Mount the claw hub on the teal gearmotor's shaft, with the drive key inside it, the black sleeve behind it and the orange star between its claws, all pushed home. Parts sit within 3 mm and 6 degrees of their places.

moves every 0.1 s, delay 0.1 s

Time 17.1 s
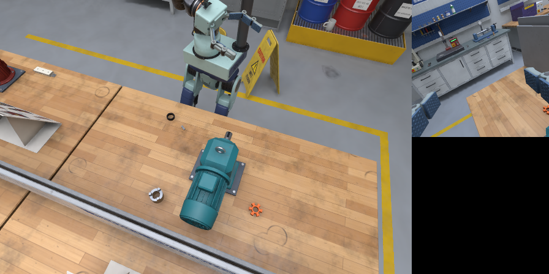C559 R535616409579522443440509420138e507570526

hold
B499498500
B496494500
B493488500
B489482500
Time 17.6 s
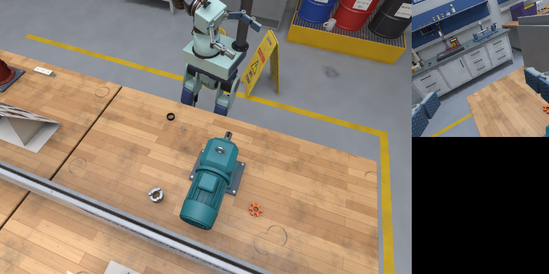C559 R534617410579522443440509420138e507570527

B485477500
B483473500
B481469500
B479467500
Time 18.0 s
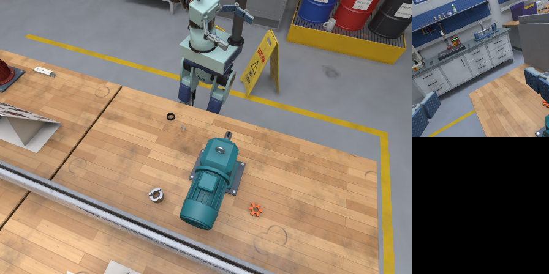C559 R529616422579522443440509420138e502570537

B478466500
B479465500
B479465499
B480468499
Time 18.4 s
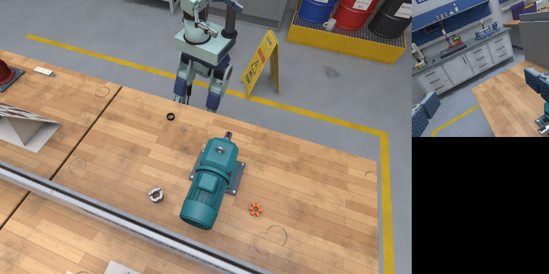C559 R519616440579522443440509421138e492570557

B481471500
B484474500
B487479500
B490484500
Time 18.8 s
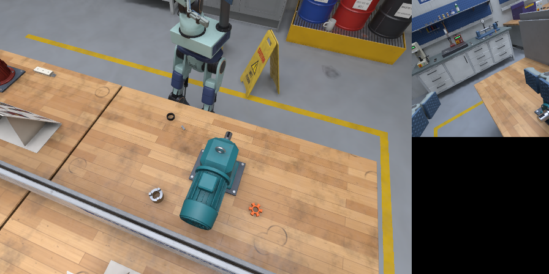C559 R514616452579522443440509421138e487570568

B494490500
B497495500
hold
hold
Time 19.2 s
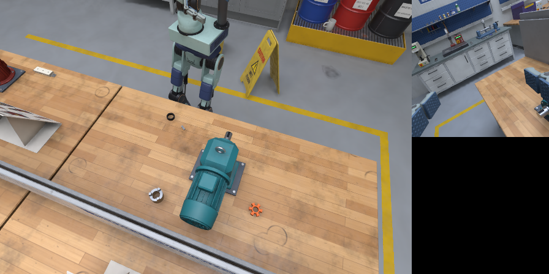C559 R512616456579522443440509421138e484570573

hold
hold
R497505500502501501500
R495511499504502503500
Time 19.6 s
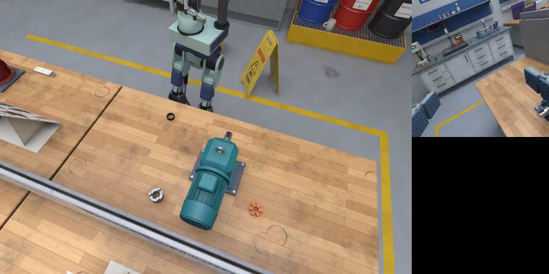C559 R512617456579522443440509421138e484570573

R491520497508504506500
R486530496512507509500
R481540495515509512500
R477547494518510514492
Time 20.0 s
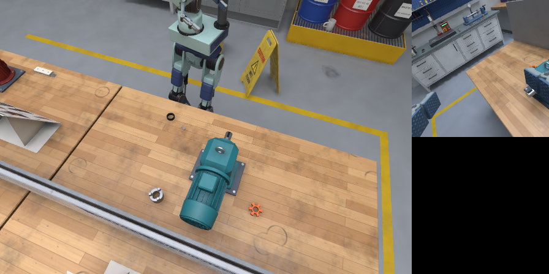C559 R507627454571538441433513427138e486570573

R474551494520511514500
R474553494520511513482
R474554494520512512500
R473555494519513510483e487493470
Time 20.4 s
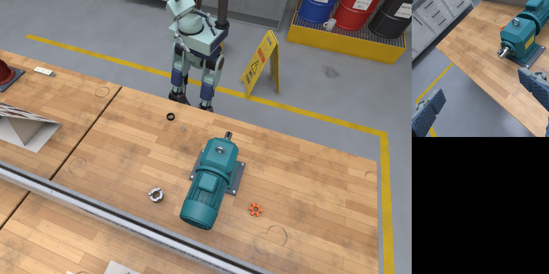C559 R494654451549571449417519447119e486567562

R473555494517513509500e483494466
R473555494515513508480
R473554493513514507500
R473554494511514507481
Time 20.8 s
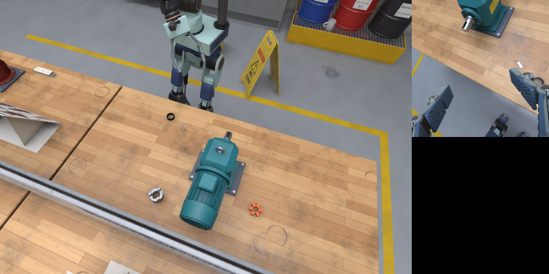C559 R482678448531586459407519469094e479565544

R473554494508515506500
R474554494505515505485
R475552494503514505500
R476548495502514505494
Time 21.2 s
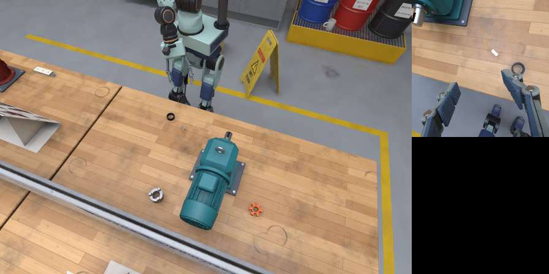C559 R472699445518591462402514489073e474567528

R482536497501511504500
R488524499499507503500
R490519499499505503500
R489520500500505503500
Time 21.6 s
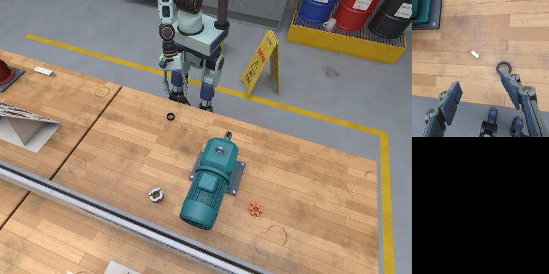C559 R464715444506592461400509504071e461573512

R488525498500507503500
R484530496498509504500
R484531493496509504500e436543483
R487527493496508504500e454539483
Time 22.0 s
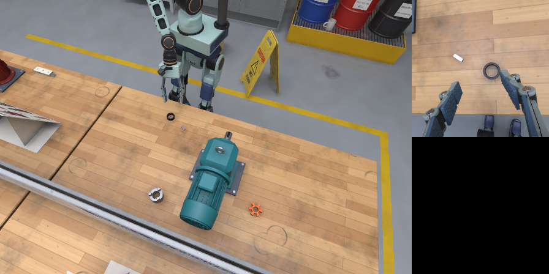C559 R459726442498592460401504515071e440583508

R490521496498506504500e472530486
R493515498499503503500e485521490
R496509500499502501500e492511494
hold
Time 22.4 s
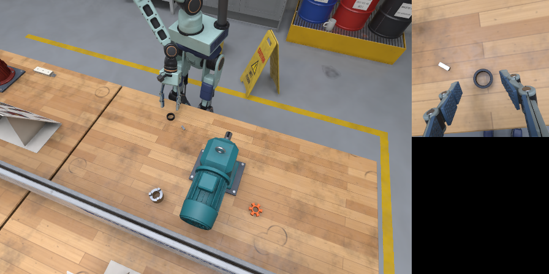C559 R454734441490590458403500523071e425597501

hold
R500501500500500500497
R500505498
R499511496500500500493
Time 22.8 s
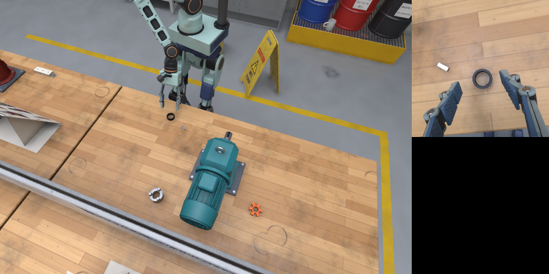C559 R454735441490590458403500523068e425597501

R498519494
R498524493500500501495
R498524493
R499520496
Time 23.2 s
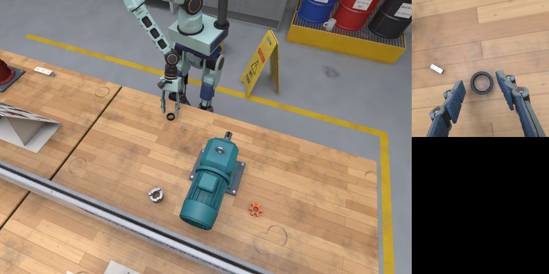C559 R453745437489590458403499523058e420609494

R500514499
R500508499
hold
R500501500500500500497
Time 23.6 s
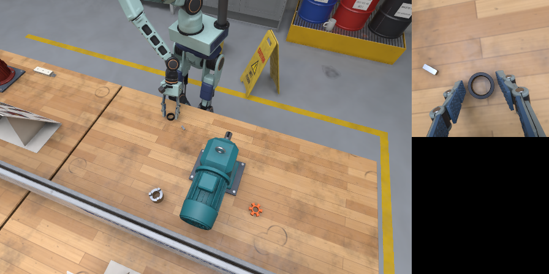C559 R453749437489590458403499523058e418614492

R500500501
hold
hold
hold
R500500500500500500477
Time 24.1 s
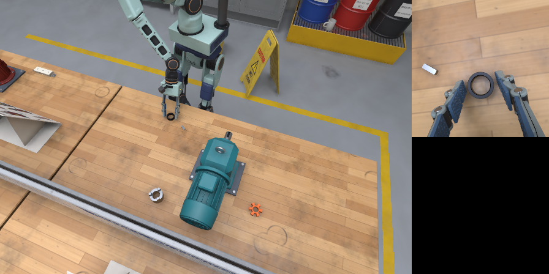C559 R453749437489590458403499523055e418614493

hold
hold
hold
hold
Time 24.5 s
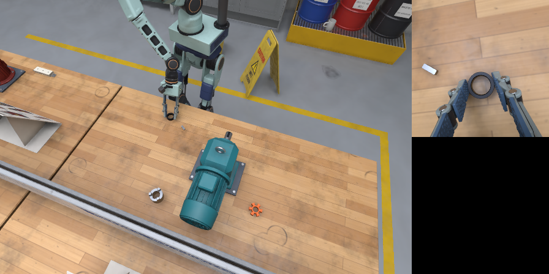C559 R453749437489590458403499523044e418614493

hold
R500498500
R500494500
R502488499499499501500
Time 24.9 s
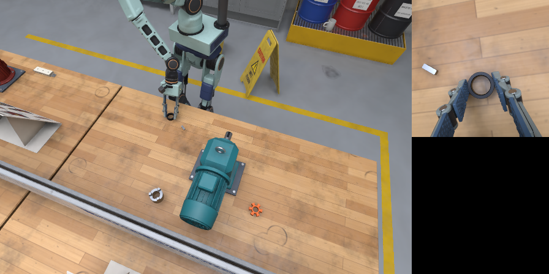C559 R453748437489590458403500523044e418612493

R506483498498497503500
R512480495496495507500
R518479493495492510500
R524482490493490514500
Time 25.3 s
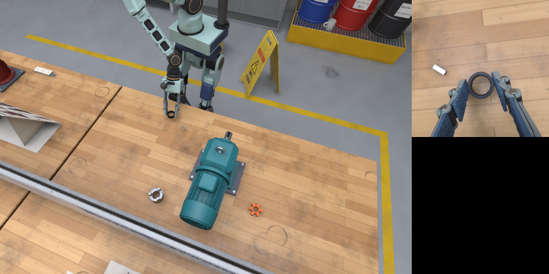C559 R456742436487588454402495519044e422608493

R530486488491487518500
R535490486490486519500
R536491484489485520500
R536492485489485520500
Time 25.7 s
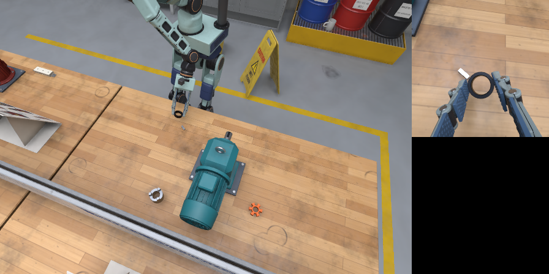C559 R471735430475574438405469501044e441612475

R537492485489485520500
R537493485489486520500
R537494485489486520500
R538493486489485520500
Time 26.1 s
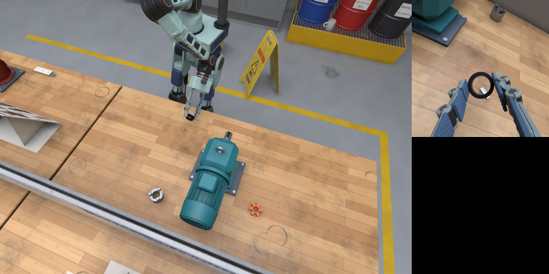C559 R487732424472554421421440488044e464623462

R538493488490485519500
R538492488490485519500
R537492487489485520500
R538493486489485520500
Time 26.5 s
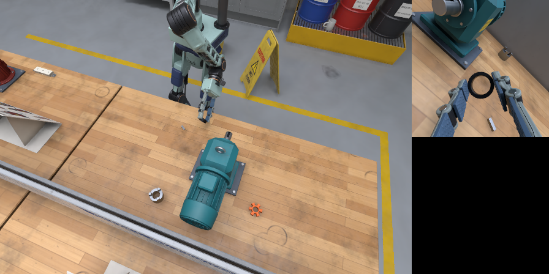C559 R504728418478532408446417484044e485631458

R538493485490485519500
R537493483490485519500
R535494482490486519500
R532495482491487518500
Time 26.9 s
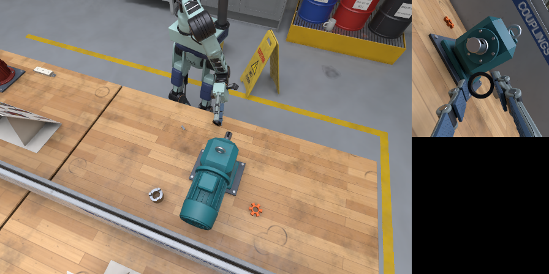C559 R519726412492514401472405489044e498635459

R527497484493489515500
R520497487495491511500
R513498491496494507500
R507499495498497503500
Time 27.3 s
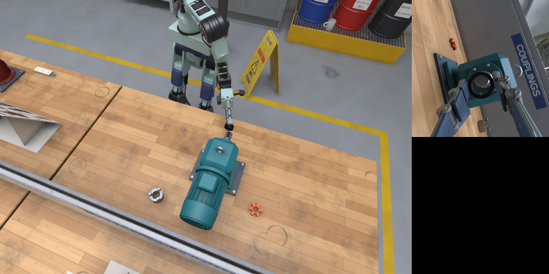C559 R532724404508501400498400499044e509639461

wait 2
R500500500500500500500
R500500500
R499500499
R497500496
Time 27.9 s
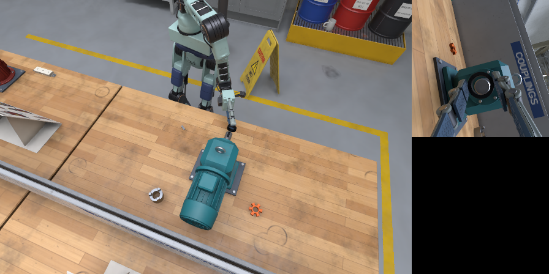C559 R533724404510500400500400500044e509639461

R496501491500499500500
R494501488e499499500
R494501488e499499500
R496500490
